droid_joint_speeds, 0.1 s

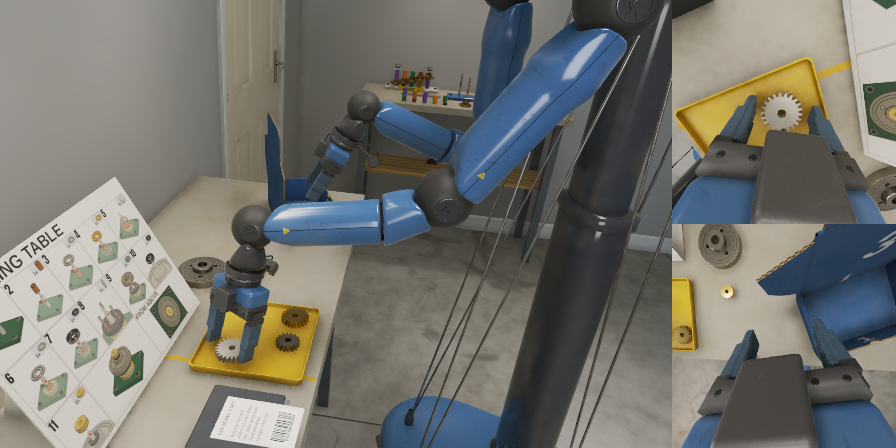R joints -6 -9 123 -3 -86 5, 468 -188 162, 47 0 -88, 0 -100 0, 80. L joints -5 26 57 -13 -73 56, 620 215 26, 18 20 -96, 74 -67 0, 75. Torso joints 816. Base. Camera 512 983 666, -8 -89 -45, -100 6 6

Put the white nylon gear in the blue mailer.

[0.00, 0.01, -0.01, 0.00, 0.00, 0.00, 0.15, 0.00, 0.04, -0.11, -0.01, 0.05, 0.00, 0.63, 0.000, 0.000, 0.000, 0.00]
